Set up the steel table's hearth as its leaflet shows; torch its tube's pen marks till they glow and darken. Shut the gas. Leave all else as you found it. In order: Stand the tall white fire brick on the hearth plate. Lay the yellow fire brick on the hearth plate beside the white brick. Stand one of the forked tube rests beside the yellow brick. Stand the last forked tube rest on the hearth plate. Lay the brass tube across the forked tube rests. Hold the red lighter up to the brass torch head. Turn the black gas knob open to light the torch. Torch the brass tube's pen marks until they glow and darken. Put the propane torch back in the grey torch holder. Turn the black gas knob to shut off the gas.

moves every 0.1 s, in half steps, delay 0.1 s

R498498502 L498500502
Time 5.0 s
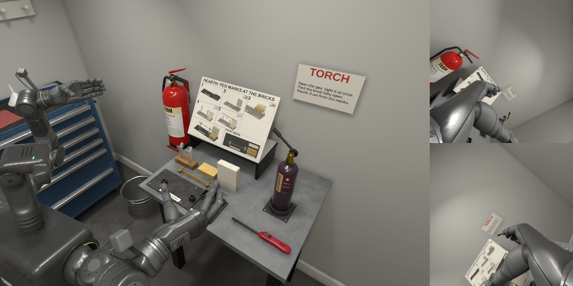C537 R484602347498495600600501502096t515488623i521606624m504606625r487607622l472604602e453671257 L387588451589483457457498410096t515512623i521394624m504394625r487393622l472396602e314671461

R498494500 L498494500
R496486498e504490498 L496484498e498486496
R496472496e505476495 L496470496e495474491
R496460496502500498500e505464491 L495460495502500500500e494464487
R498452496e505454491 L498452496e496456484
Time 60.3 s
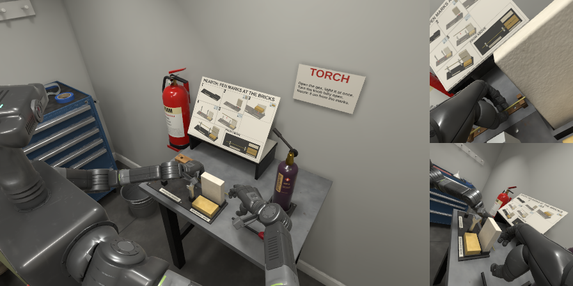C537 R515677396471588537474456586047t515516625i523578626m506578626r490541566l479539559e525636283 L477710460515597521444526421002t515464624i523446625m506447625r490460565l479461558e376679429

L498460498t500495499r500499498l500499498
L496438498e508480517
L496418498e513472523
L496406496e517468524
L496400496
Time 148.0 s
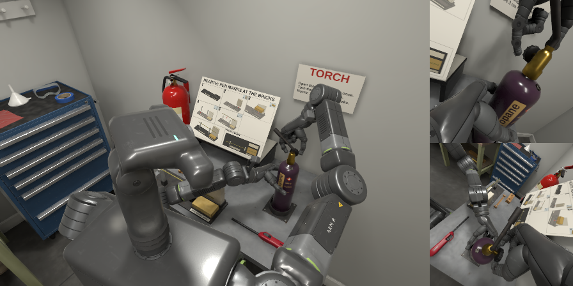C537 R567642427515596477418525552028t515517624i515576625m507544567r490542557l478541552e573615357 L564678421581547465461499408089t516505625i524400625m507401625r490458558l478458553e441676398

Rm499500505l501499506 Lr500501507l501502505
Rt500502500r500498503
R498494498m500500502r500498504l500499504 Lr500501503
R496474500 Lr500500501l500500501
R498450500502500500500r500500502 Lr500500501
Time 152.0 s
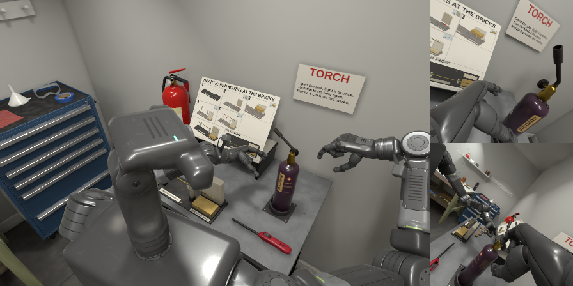C537 R585629396462589526426455550029t515516624i515577625m506543574r490540566l478539560e599638315 L540663432581547465461499408095t515509624i524398625m507398625r490460566l478461559e419668408

done
